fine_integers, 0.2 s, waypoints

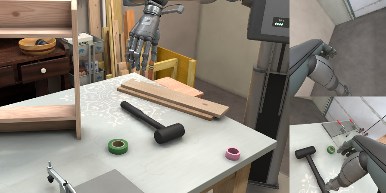R 521 -515 243, 0 1 -100, 99 -12 0, 98, tips 18 0 150, 25 115 150, 5 118 149, -15 119 145, -33 118 125. L 689 494 223, 0 0 -100, -100 0 0, 114, tips 18 13 147, 25 -124 148, 5 -124 149, -15 -125 145, -33 -123 122. Camera 1721 -225 675, -88 -22 -42, -26 96 4
52071,-51524,24313,-23467,-20796,-27,9817,1794,18,14955,2494,11474,14998,476,11755,14907,-1484,11879,14468,-3334,11830,12464,68892,49406,22272,22210,-22210,-41,11420,1789,1258,14701,2510,-12407,14843,479,-12448,14911,-1495,-12533,14464,-3345,-12295,12239

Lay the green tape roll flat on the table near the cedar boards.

55495,-52021,21593,-24978,-19029,84,10629,1790,-638,14821,2495,11743,14964,474,11848,14908,-1491,11899,14475,-3332,11740,12564,68875,49451,22247,22212,-22209,-18,11420,1789,1259,14701,2510,-12407,14843,479,-12448,14911,-1495,-12533,14464,-3345,-12295,12239
